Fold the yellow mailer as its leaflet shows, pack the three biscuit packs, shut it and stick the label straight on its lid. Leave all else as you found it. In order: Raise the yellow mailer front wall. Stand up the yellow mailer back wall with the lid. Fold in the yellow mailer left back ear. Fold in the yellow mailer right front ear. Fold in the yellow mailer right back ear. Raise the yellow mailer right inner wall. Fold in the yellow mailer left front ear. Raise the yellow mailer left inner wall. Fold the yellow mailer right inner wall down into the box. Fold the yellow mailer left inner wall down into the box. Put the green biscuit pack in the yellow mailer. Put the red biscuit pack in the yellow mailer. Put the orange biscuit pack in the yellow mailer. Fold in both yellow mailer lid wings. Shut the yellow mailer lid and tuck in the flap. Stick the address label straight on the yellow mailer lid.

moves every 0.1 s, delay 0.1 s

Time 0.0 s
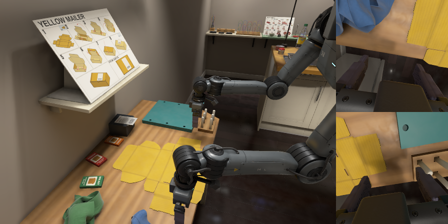C530 R540661496500600500533500594094e630607490 L513660361500600500533500594094e603613368

hold
L500499499
L497497495498500502500
L493494489494501505500
L490489483491502508500
L487484480488503512500
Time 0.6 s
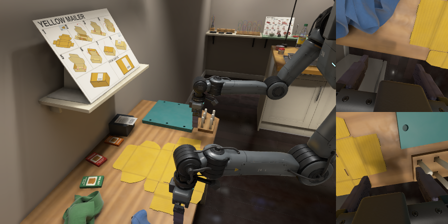C530 R540661496500600500533500594094e630607490 L511659359496600496533505594094e603613365

L485480481486504515500
L484476486485507517500
L486475494486511518500
L491477505487514518500
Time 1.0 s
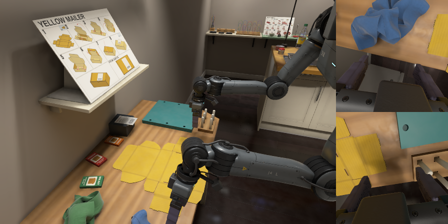C530 R540661496500600500533500594094e630607490 L505650351474594476536532588094e608612350

L499481518489517517500
L509488531492521515500e514480452
L521497541496523512500e513476452
L535506547499525508500e512473455
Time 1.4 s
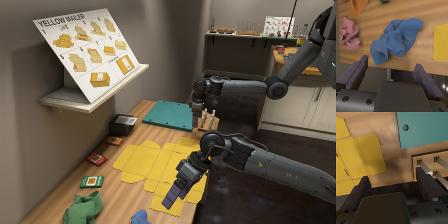C530 R540661496500600500533500594094e630607490 L506641361441577474547558567094e615602324

L548513549502526503500e511471460
L560517547505524499500e509470465
L568519542506522496500e507470469
L571519535507520493500e504471474
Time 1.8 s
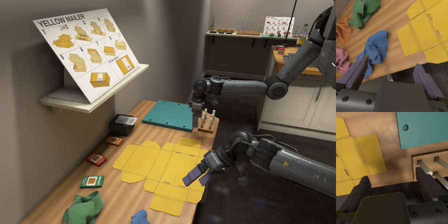C530 R540661496500600500533500594094e630607490 L529647382434575501566558548094e618589308

L569516527507517491500e502473478
L562511519506513490500e501477483
L550508513505509491500e499481487
L536505508504506494500e498486491
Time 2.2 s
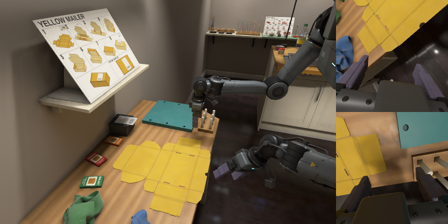C530 R540661496500600500533500594094e630607490 L558653393447582523583544535094e618578300

L520502504502504497500
L508501501
L500500500500500499500
hold
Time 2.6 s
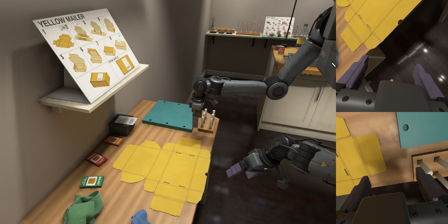C530 R540661496500600500533500594094e630607490 L566654394452583527586539532094e618576298

L499500500
hold
L501503502501501500500
L504510506501502498500
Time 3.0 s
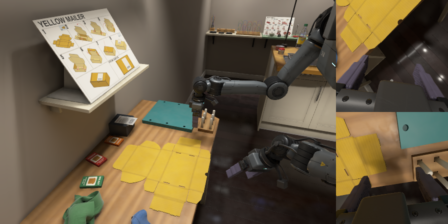C530 R540661496500600500533500594094e630607490 L566654394452583528586539532094e618576298

L509519512502504495500e495509507
L515528519503507493500e490512510
L521534522504509490500e489516513
L529539525504510487500e486518516
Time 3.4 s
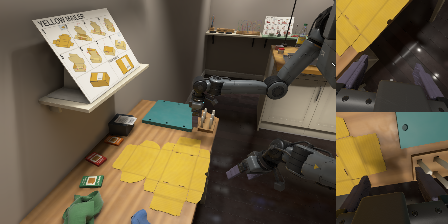C530 R540661496500600500533500594094e630607490 L571664401462586534592530526094e615582303

L534541524503511485500e483518520
L537540522502512483500e480517522
L539537517501513482500e478516523
L536532510499512482500e477513522
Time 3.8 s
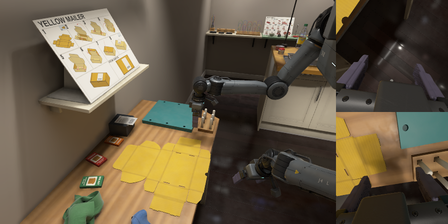C530 R540661496500600500533500594094e630607490 L586682411490590542599507510094e607590312

L532526503497510484500e478510521
L525520498496508486500e481507518
L519514496496506489500e485505515
L511508496497504493500e490503510
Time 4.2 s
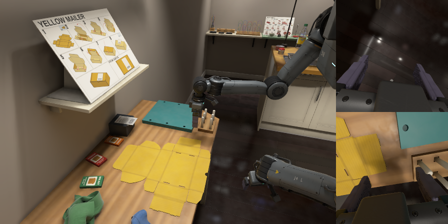C530 R540661496500600500533500594094e630607490 L599693412516591538599484497094e599594320

L505504497
L501501499499501499500
hold
hold
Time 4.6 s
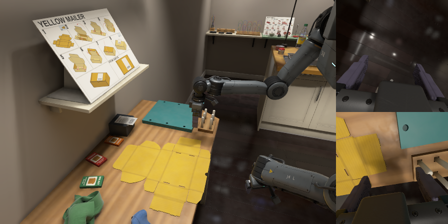C530 R540661496500600500533500594094e630607490 L602695411522591535598479494094e598594322

hold
hold
R501501497501497500500
R503504493503493500500
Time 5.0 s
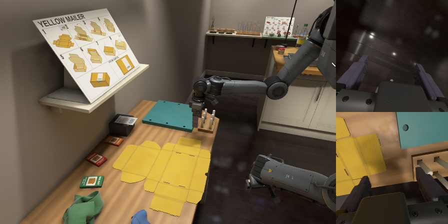C530 R540661496500600501532499595094e631607490 L601695411522591535598479494094e598594322

R507507487504489501500
R510510480506484501500
R515514473507479500500
R520517466507475500500
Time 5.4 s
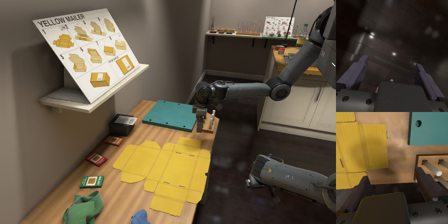C530 R544664489498600508513492599094e634609490 L601695411522591535598479494094e598594322

R527521458506471500500
R536524451505468499500
R545526445504466498500
R555528441503464497500
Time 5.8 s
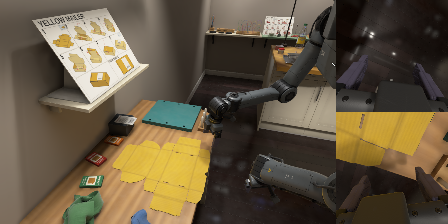C530 R557674469493599516467483593094e644613492 L601695411522591535598479494094e598594322

R565528438501463495500
R575526438500463494500
R581523441498465494500
R584519447496467494500
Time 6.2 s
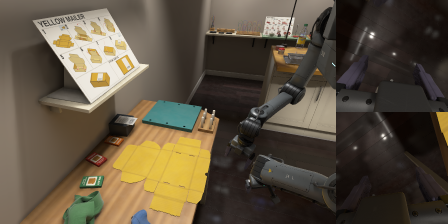C530 R588686442492599513421485560094e656616494 L601695411522591535598479494094e598594322

R583513454495470493500
R577508462495474493500
R567505469495479494500
R554502478496484495500
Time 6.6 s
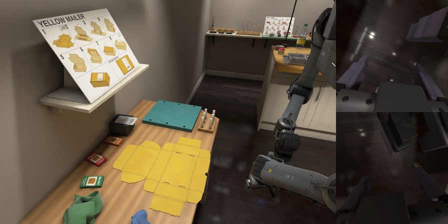C530 R627691421498600503402498517094e670617496 L601695411522591535598479494094e598594322

R538500486497489496500
R520500492498494498500
R506500497
hold
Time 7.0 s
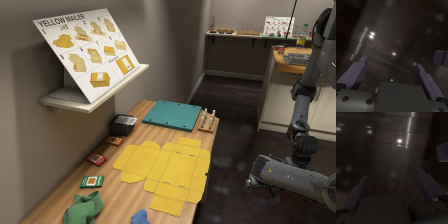C530 R638691417501600500400501506094e673617496 L601695411522591535598479494094e598594322

hold
hold
R500499500 L500499500
R500495500e502495500 L500495500e500495499
R500488500e502487500 L500488500e500487500
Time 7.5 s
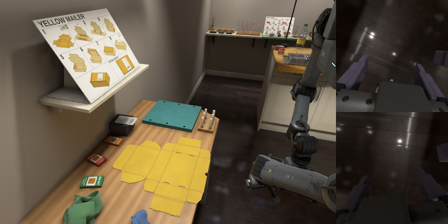C530 R638691417502600500400502507094e673617496 L601694411522591535598479494094e598594322

R500481500e501481500 L500481500e500480500
R500476500e501479500 L499476500e499477498
R500475501e502479500 L500475500e499477498
R500478501e501480500 L500478500e500479499
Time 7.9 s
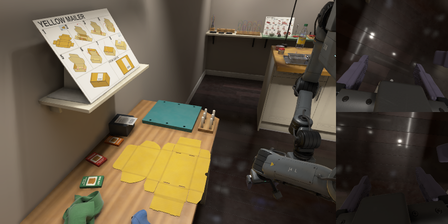C530 R638683417502600500400502507094e674610496 L601686411521591535598479494094e597586321

R500480500e500480500 L500480500e500480499
R499480500e500480499 L500480500e500480499
R499480500e499480499 L500481499e500480500
R500483500e498480500 L500484500e501481501
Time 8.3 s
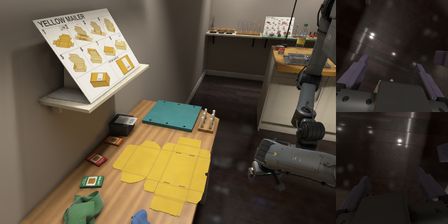C530 R638672417502600500400502507094e674599496 L601675411521591535598479494094e597575321

R500490500e497483500 L500489500e501485502
Re498492500
hold
hold
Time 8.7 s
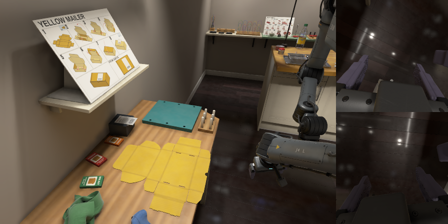C530 R638669417502600500400502507094e673594496 L601672411521591535598479494094e597571322

hold
hold
L500500500 B502501499
B508503496
B518506492
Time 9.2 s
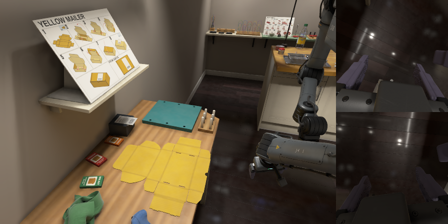C530 R638669417502600500400502507094e672595496 L601672411522591535598479494094e595571322

B528510488
B538514483
B546516480
B552518477
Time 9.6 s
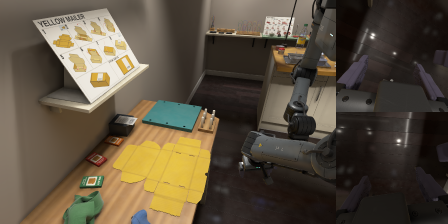C530 R623669418502600500401502511094e659595496 L586672414523591534597479490094e574571325

B557520474
B560520473
B561521473
B560521473
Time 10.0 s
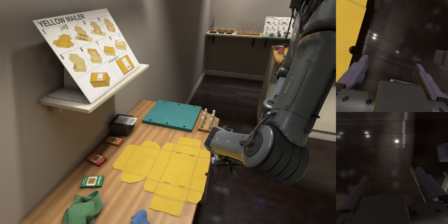C530 R595668422502600500402501519094e637595496 L557672421526591532596479482094e538571334

B557520474
B553518476
B547516479
B539513483
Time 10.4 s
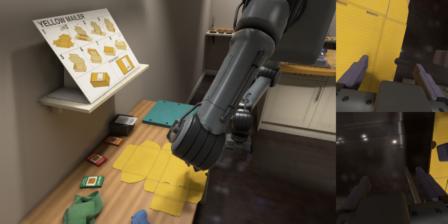C530 R571668427502600500403502526094e621595498 L533672428528591530595479475094e512571341

B530510487
B520507491
B510504495
hold
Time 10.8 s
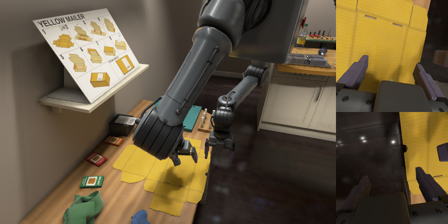C530 R555668431502600500405501530094e609595500 L518671435529591529593479471094e493571349

hold
hold
hold
hold
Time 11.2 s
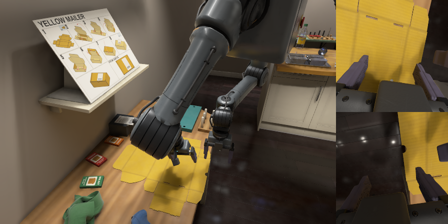C530 R555668431502600500405502530094e609595500 L519672435529591529593479471094e493571348

hold
R497513498500500500460 L489505502500500500460
R495523496500500500460 L480508503500500500460
R495516498500500500460 L485505502501500500460
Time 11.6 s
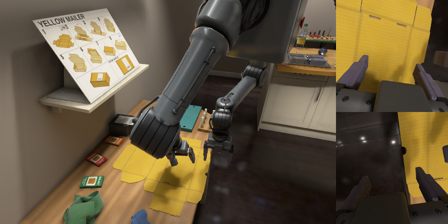C530 R554674430502600500405502530087e606595499 L514673435529591529593479471094e492572350

R498505499499500500460 L496502500
R501500500499500500460
R501500500500500500460 L500500500500500500460
R500500500500500500460 L499500500500500500460
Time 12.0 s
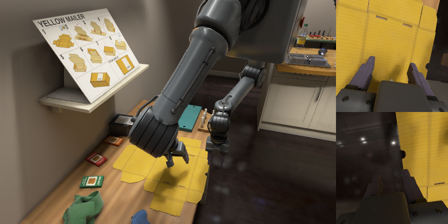C530 R554675430502600499405502530030e605595499 L513674435529591530593479470054e492571350

R500500500500500500470 L500500499499500500460
L500500500500500500460
R500500500
hold
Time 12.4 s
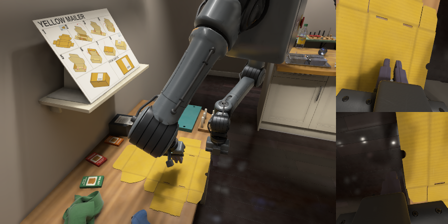C530 R554675430502600499405502530000e605595499 L513674435529591530593479470004e492571350

L500502500
L501515500
R500502500 L501528500
R499516501 L501529501
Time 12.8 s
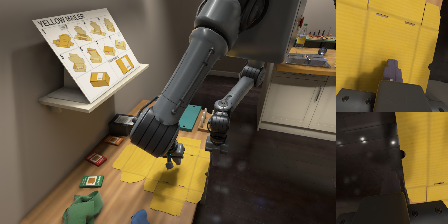C530 R554675430502600499405502530000e605595499 L513679435530591529593479471000e493573351

R496527502 L500524500
R496519502 L499513499
R500506501 L500510499
hold
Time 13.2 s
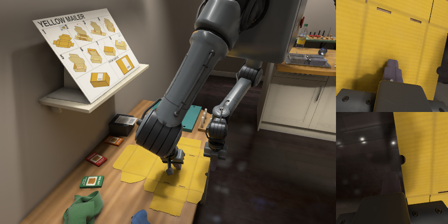C530 R553683431502600499405502530000e601594498 L513685436530590530593479470000e495576355

L500510499499500501500
hold
hold
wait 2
R502499500
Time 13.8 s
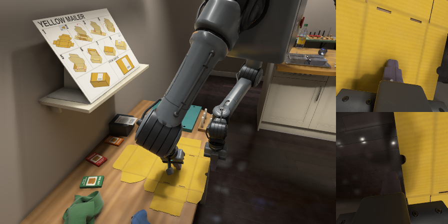C530 R553683431502600499405502530000e601595498 L513685436530591529593479470000e495576355

hold
R501500501
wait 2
R498507501
R495513502
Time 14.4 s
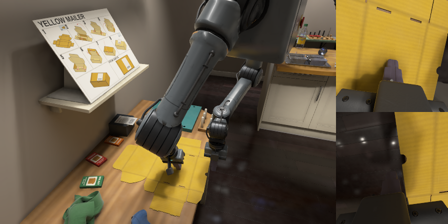C530 R553684431502600499405502530000e601595498 L513685436530591529593479470000e495576355

R492509503
R491502503
R493499503
R495497503
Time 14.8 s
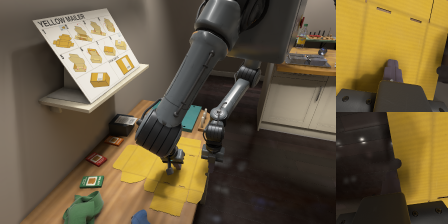C530 R549687431502600499405502530000e598595497 L513685436530591529593479470000e495576355

R495492503500500501500
R494486504500500503500
R492483504500500506500
R491482505500500508500
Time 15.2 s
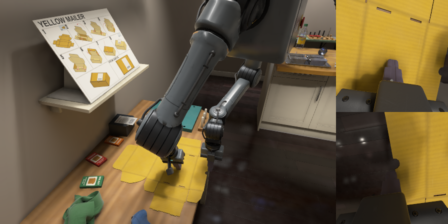C530 R549684432501600499405501530000e599595498 L513685436530591530593479470000e495576355

R489483505501500510500
R487485505501500512500
R486489506501500513500
R484493507502500514500
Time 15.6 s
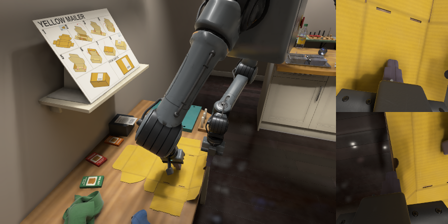C530 R546677433488599499405488529000e597593507 L513685436530591530593479470000e495576355

R480496509502500513500
R475498510502500512500
R475501510502500512500
R478502508503500513500
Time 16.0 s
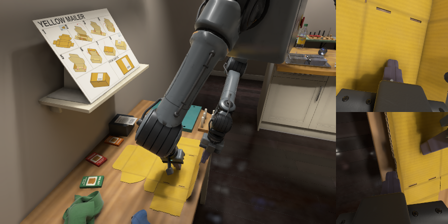C530 R539675435470595501409471528000e585589514 L513685436530591530593479470000e495576355

R479504509503500512500
R480507509503500510500
R484509507502500507500
R488510506502500505500
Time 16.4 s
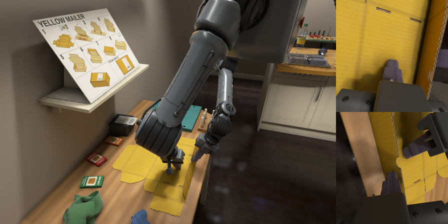C530 R529676438453588505416453527000e572585513 L513685436530591530593479470000e495576355

R491510505
R493510505
R497507504
hold
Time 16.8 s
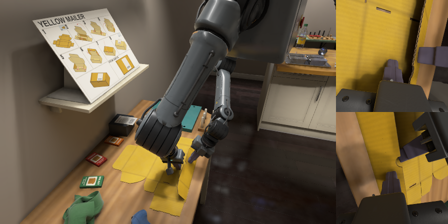C530 R526679439450586506417450526000e571585511 L513685436530591530593479470000e495576355

hold
hold
R510494499499500496500
R521485496497500493500
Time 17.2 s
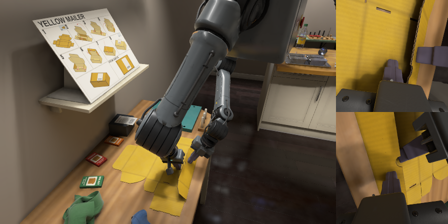C530 R525679439450586506418450526000e571585511 L513685436530591530593479470000e495576355

R527486494497500491500
R528490493497500491500 L500509499
R529493492497500493500 L500503499
R526494492499500495540 L500495499
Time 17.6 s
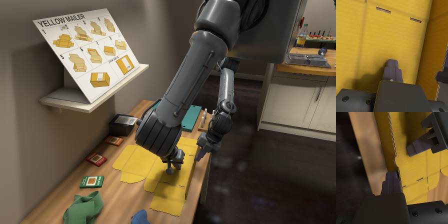C530 R537673436462592502412463528000e580587516 L513685436530591529593479470000e495576355

R510489496505502498500 L500481499
R494485501509503500500 L500472500
R491490502507502501500 L498480500
R497498501503501500500
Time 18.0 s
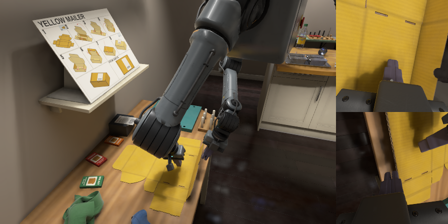C530 R541669435464593509411463528010e579588514 L513677435529591529593479470000e493573352

hold
hold
hold
hold
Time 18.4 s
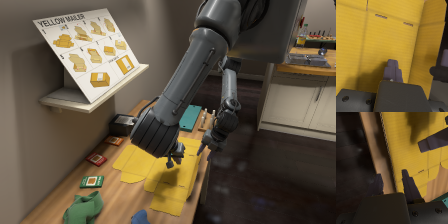C530 R540668435464593511412463528040e578588513 L513676435529591529593479470000e493572351

hold
hold
R499501500
R499502500
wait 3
R495512502500500500492
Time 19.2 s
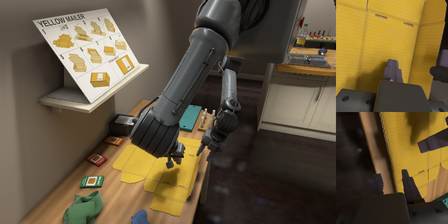C530 R540669435464593511412463528040e578588512 L513676435530591529593479470000e493572351

R490523503500500500486
R490523502
R493517502500499500460
R496509502
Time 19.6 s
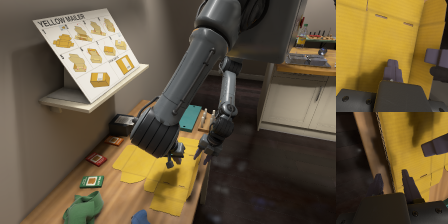C530 R536677436464593511412463528030e579589509 L513676435529591529593479470000e493572351

hold
hold
R500500501
R500499507500495500500
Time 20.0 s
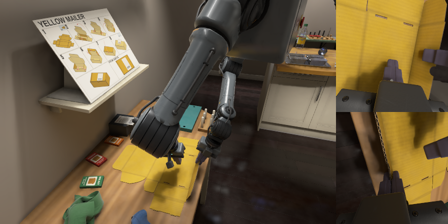C530 R535678437464593511411462527006e579589509 L513676435530591529593479470000e493572351

R500499515500490500500
R500499522500486500500
R500500525500483500500
R498500527500481500500e493483534
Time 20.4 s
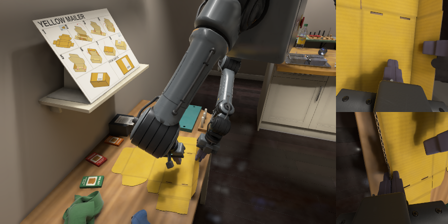C530 R535678443463593506409462515006e578586517 L513676435529591529593479470000e493572351

R497500528500480500500
R495500527500481500500
R496501525500482500500
R496502521500485500500
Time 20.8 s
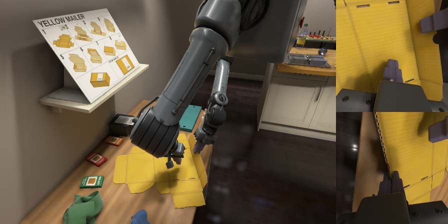C530 R534678456463593493409462484004e575577534 L513676435530591529593479470000e493572351

R500502498500500499500
R499500499
R500500501500500500500
R500500500
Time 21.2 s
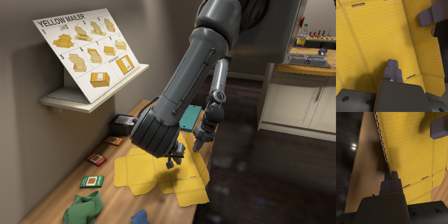C530 R533678456463593493409462483002e575577533 L513676435529591529593479470000e493572351

hold
R500500500500500500526
R500500500
hold
hold
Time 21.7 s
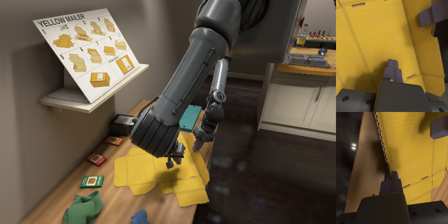C530 R534678457463592493409462483002e575577533 L513676435530591529593479470000e493572351

hold
hold
hold
hold
